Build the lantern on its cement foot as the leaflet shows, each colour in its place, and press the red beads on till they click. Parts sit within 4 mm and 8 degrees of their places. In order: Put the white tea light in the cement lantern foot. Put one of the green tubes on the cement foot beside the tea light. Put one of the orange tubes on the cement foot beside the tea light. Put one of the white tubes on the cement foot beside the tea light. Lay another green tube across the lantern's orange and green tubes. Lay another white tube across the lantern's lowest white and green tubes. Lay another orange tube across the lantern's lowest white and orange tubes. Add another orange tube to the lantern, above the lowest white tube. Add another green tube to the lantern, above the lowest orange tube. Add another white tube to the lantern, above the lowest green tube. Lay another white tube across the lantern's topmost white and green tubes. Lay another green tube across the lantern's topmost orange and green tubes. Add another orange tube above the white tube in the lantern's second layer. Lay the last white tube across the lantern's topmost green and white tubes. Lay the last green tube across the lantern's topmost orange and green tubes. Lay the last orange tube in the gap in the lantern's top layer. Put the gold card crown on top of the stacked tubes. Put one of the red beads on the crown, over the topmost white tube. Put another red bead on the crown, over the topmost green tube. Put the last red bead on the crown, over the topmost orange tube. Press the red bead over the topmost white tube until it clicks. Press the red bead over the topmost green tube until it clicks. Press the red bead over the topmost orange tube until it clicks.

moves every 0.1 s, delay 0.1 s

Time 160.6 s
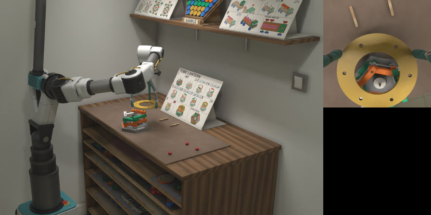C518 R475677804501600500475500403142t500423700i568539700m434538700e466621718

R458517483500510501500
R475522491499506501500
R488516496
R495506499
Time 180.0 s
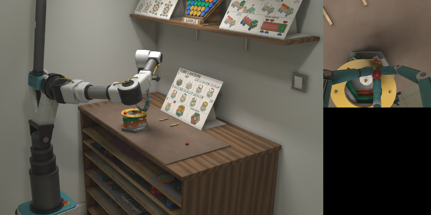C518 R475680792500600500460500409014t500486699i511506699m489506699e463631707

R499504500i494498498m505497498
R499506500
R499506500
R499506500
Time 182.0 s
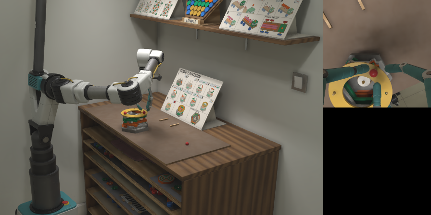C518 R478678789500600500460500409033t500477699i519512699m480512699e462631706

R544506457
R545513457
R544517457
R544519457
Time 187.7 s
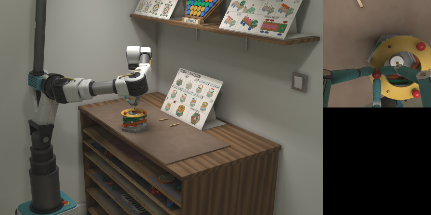C518 R460680813501600499459500409014t500486699i511506699m488506699e469626727

hold
R498499500
hold
hold
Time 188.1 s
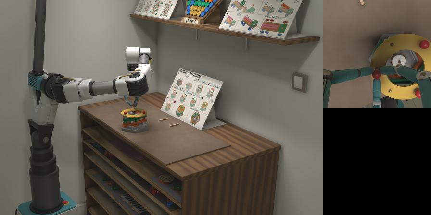C518 R459680813500600500460500409014t500486699i511506699m488506699e469626727

R499500500
R500502500
R500504500
R500506500
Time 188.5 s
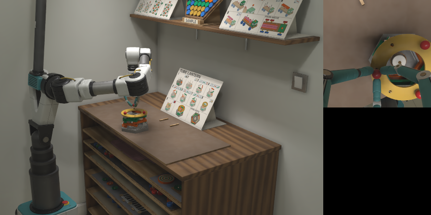C518 R460681813500600500460500409014t500486699i511506699m488506699e469626727

R499506500
R498507500
hold
hold
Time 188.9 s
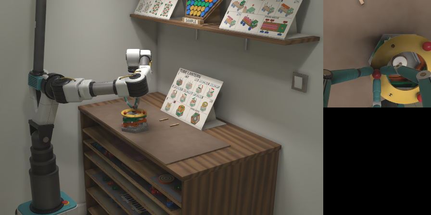C518 R460683813500600500460500409014t500486699i511506699m488506699e469627727

Rm503497499
R499499500
hold
hold
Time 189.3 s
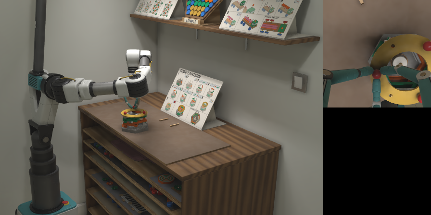C518 R460684813500600500460500409014t500486699i511506699m488506699e469628726

hold
hold
R499499500
Rm505498499
hold
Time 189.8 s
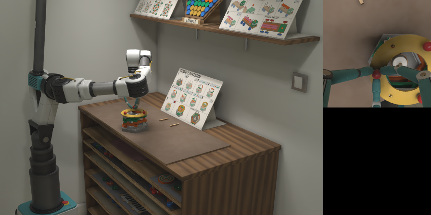C518 R460684813500600500460500409014t500486699i511506699m488506699e469628726

hold
R499500500t500502500i498498499m502499499
Rt500499500i499500500m500499500
Ri501501500m499500500
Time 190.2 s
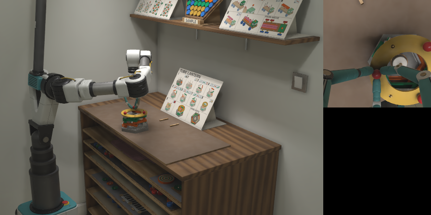C518 R460684813500600500460500409015t500485699i511506699m487506699e469628726

R498500501t500498500i502501500m499501500
Rt500498500i503501500m498501500
R498498500t500497500i503501500m498502500
R498493500i504502500m497502500
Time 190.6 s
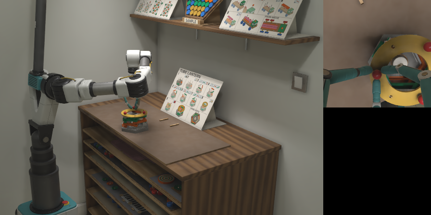C518 R460684813500600500460500409020t500483699i514508699m485507700e469628726

R498487500m498502500
R499482500t500499501
R499482500
R498486500
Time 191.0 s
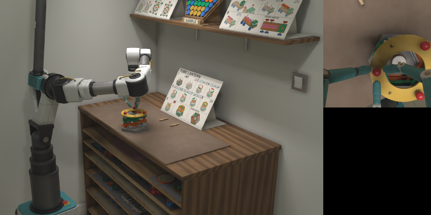C518 R460681813500600500459500409026t500481699i517509699m483509700e469627727

hold
hold
hold
hold
R496499493t500506500i496498500m505498500
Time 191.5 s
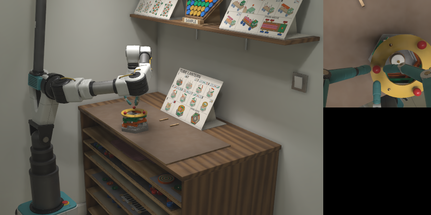C518 R460678813500600500460500409026t500480700i517509699m483509700e469626727

R492499486
R489499480t500506500i496498500m505497500
R488498478t500506500i496498500m505497500
R488499478t500506500i496498500m505497500
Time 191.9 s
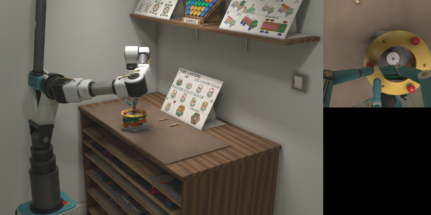C518 R458678808500600500460500409014t500488700i513507699m489507700e468626724

R488499478t500506500i496498500m505497500
R488499478t500506500i496498500m505497500
R488498478i496498500m505497500
R488498477i496498500
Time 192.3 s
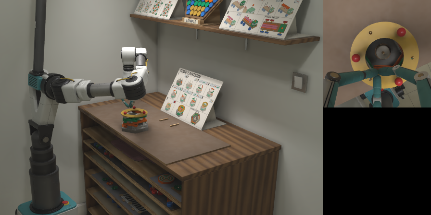C518 R454678800500600500460500409001t500495700i508504699m494504700e466628716

R488499477i496497500
R488500478t500503499i499499500
R489501479t500507497i494497497m508495496e490503478
R491505485e491502481
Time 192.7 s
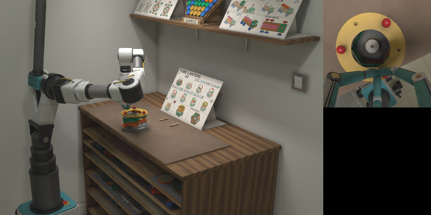C518 R451678793500600500460500409000t500495700i506504700m495504701e464629709

R494509491
R496512496
R498513499i495496498
R499512500t500506498
